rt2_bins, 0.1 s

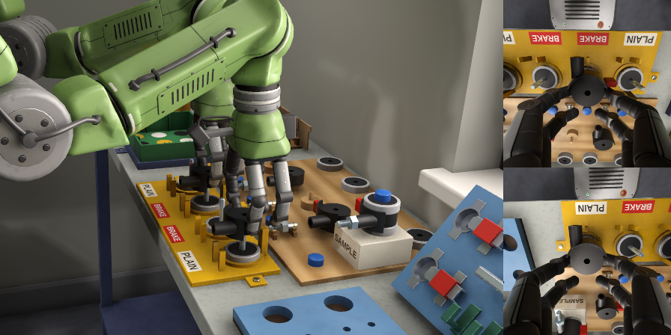R 376 -134 65, 6 -1 -100, 0 100 -1, 43, tips 18 -29 147, 18 30 146, -18 21 145, -18 -21 145. L 379 33 64, 7 0 -100, 2 100 0, 42, tips 18 29 146, 18 -29 146, -18 -20 145, -18 20 145. Base. Camera 60 -878 442, 35 86 -36, 93 -36 5

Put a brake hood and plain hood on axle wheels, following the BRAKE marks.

0 128 128 122 128 128 128 199 128 128 128 128 128 128 128 128 128 128 128 128 128 128 122 128 128 128 199 128 128 128 128 128 128 128 128 128 128 128 128 128 128 128
